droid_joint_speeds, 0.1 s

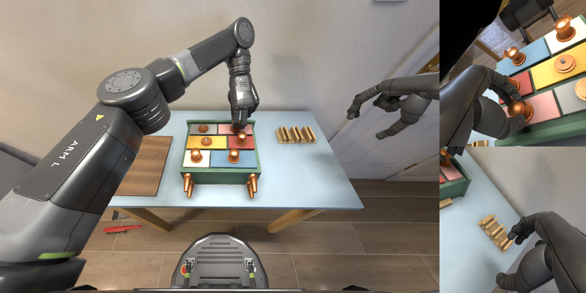R joints 148 88 -107 123 99 -82 19, 381 -345 229, 0 0 -100, 94 33 0, 55, tips 15 12 125, 24 81 125, 6 82 125, -10 40 66, -22 39 59. L joints 102 -9 -85 36 124 -115 -114, 487 -54 136, 0 0 -100, 98 20 0, 19, tips 16 -30 124, 24 -63 125, 6 -64 125, -10 -43 56, -22 -42 51. Torso joints 211. Base. Head 0 46. Camera 134 -2 468, 60 0 -80, 0 -100 0

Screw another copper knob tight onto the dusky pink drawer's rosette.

[0.00, 0.00, 0.00, 0.00, 0.00, 0.01, 0.00, 0.43, 0.000, 0.000, 0.000, 0.000, 0.000, 0.000, 0.000, 0.000, 0.000, 0.000, 0.000, 0.000, 0.000, 0.000, 0.000, 0.14, 0.07, -0.43, 0.06, 0.47, 0.23, 0.05, 0.81, 0.005, 0.056, 0.015, 0.005, -0.031, 0.010, 0.000, -0.030, 0.010, 0.000, 0.000, 0.000, 0.000, 0.000, 0.000, 0.001, 0.000, 0.000, 0.00, 0.00, 0.00]
